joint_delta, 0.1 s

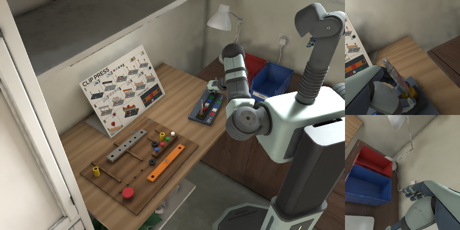R joints 171 67 44 117 79 -12 -45, 428 -350 317, 0 0 -100, 100 0 0, 81, tips 13 -10 103, 18 89 104, 3 90 105, -11 90 102. L joints 116 -12 28 91 45 13 66, 593 69 50, 31 -25 -92, -68 -73 -3, 17, tips 13 -24 104, 20 -55 105, 5 -54 104, -9 -37 47. Torso joints 755. Base. Camera -575 668 1091, 69 -21 -69, -30 -95 0

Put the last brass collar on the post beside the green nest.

L490497497494499505502485t501489497i499507498m500504498r500500500 B500500500
